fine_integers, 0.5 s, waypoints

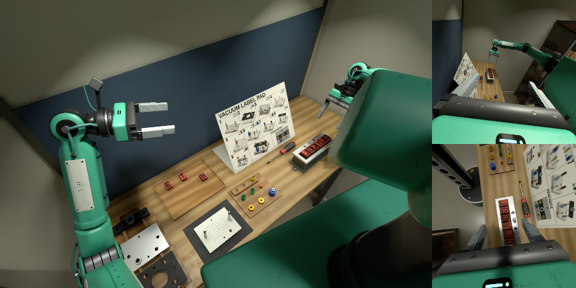R 509 -557 1079, -10 46 -88, 98 20 -1, 80. L 518 103 1343, -13 -98 -16, -98 11 14, 110. Camera 78 161 1696, 62 -27 -73, -43 -90 -2
50888,-55709,107863,-17219,-21110,-4207,7983,51802,10330,134267,12965,-12864,9373,11000

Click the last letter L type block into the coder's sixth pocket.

50961,-56093,108223,-17243,-21139,-4177,7983,51821,10330,134311,12957,-12873,9371,11000
